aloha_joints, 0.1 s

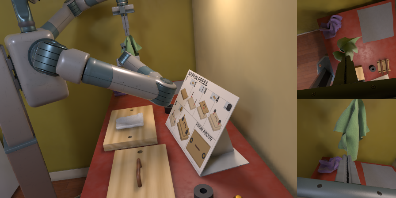R joints 59 25 -72 123 -157 46 -136, 579 146 263, 50 82 -28, 85 -52 -1, 2. L joints 121 34 -101 87 115 -98 106, 625 211 433, 1 0 -100, 80 -59 0, 2. Torso joints 750. Base. Camera -73 -1126 565, 47 80 -36, 83 -54 -14
[2.116, 0.599, -1.765, 1.524, 2.003, -1.708, 1.847, 0.01, 1.025, 0.431, -1.255, 2.155, -2.739, 0.809, -2.371, 0.01, 0.750, 0.000, 0.000, 0.000]

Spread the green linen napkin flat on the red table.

[2.116, 0.599, -1.765, 1.524, 2.003, -1.708, 1.847, 0.01, 1.053, 0.437, -1.257, 2.171, -2.707, 0.838, -2.367, 0.00, 0.750, 0.000, 0.000, 0.000]
